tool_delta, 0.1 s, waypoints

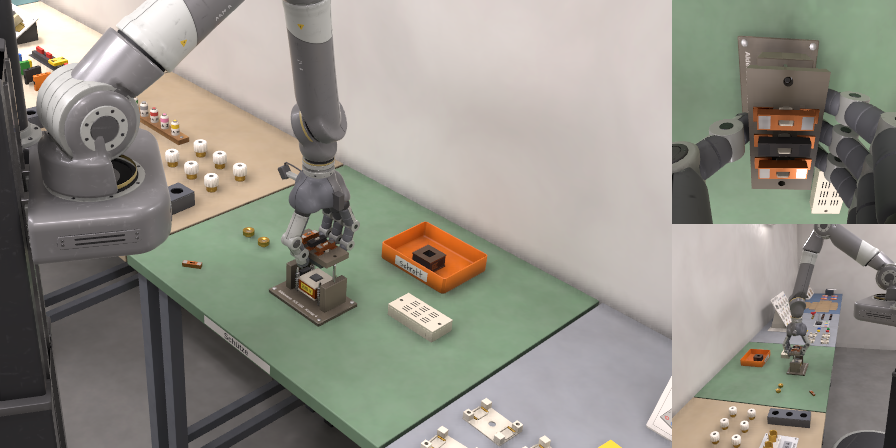R 6 1009 1560, 2 100 2, 73 -3 68, 46, tips 0 -37 176, 30 33 178, 0 33 178, -30 33 178. Base. Camera 1123, 2 52 85, 100 -4 0

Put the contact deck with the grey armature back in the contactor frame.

R500500508500500500485t500518495i500490498m500489498r500492498
